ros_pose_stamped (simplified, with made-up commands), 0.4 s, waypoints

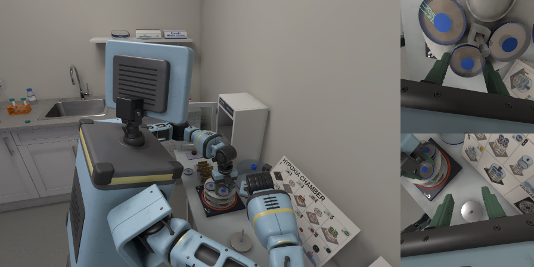R 439 -228 234, 43 38 -82, 65 -76 -2, 50. L 451 -31 101, 0 -2 -100, 96 -27 1, 58. Base. Camera -72 -628 850, 47 74 -49, 85 -53 2
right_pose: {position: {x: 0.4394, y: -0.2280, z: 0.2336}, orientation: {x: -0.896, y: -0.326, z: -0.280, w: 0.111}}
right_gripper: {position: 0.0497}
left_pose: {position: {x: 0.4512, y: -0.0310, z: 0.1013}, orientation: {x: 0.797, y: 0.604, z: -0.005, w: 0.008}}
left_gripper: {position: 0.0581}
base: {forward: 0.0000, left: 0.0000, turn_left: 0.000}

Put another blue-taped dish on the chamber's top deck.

right_pose: {position: {x: 0.4394, y: -0.2278, z: 0.2335}, orientation: {x: -0.896, y: -0.326, z: -0.280, w: 0.111}}
left_pose: {position: {x: 0.4510, y: -0.0314, z: 0.1014}, orientation: {x: 0.797, y: 0.604, z: -0.006, w: 0.008}}
left_gripper: {position: 0.0718}
